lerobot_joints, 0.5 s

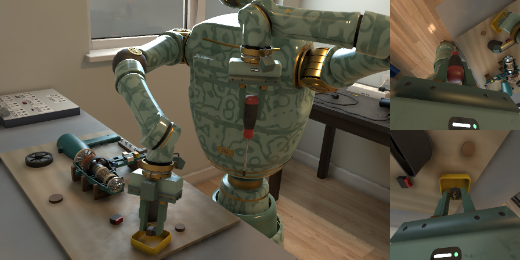R joints 101 -7 -113 59 -108 74 -150, 578 71 56, 20 6 -98, -30 95 -1, 29. L joints 132 48 -95 128 155 -112 146, 359 176 291, 0 0 -100, 50 -86 0, 29. Torso joints 277. Base. Camera 1124 563 586, -76 -53 -37, -59 81 4
{"right_j1.pos": 100.8, "right_j2.pos": -7.4, "right_j3.pos": -113.1, "right_j4.pos": 58.9, "right_j5.pos": -107.7, "right_j6.pos": 74.0, "right_j7.pos": -150.5, "right_grip.pos": 26, "left_j1.pos": 132.4, "left_j2.pos": 47.9, "left_j3.pos": -95.5, "left_j4.pos": 127.6, "left_j5.pos": 154.9, "left_j6.pos": -111.8, "left_j7.pos": 145.8, "left_grip.pos": 26, "t1.pos": 276.8, "forward.pos": 0.0, "left.pos": 0.0, "turn_left.pos": 0.0}

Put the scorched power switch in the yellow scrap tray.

{"right_j1.pos": 98.6, "right_j2.pos": -7.7, "right_j3.pos": -113.9, "right_j4.pos": 58.0, "right_j5.pos": -108.4, "right_j6.pos": 72.2, "right_j7.pos": -149.7, "right_grip.pos": 35, "left_j1.pos": 132.4, "left_j2.pos": 47.9, "left_j3.pos": -95.5, "left_j4.pos": 127.6, "left_j5.pos": 155.0, "left_j6.pos": -111.9, "left_j7.pos": 145.8, "left_grip.pos": 1, "t1.pos": 276.9, "forward.pos": -0.1, "left.pos": -0.1, "turn_left.pos": 0.0}
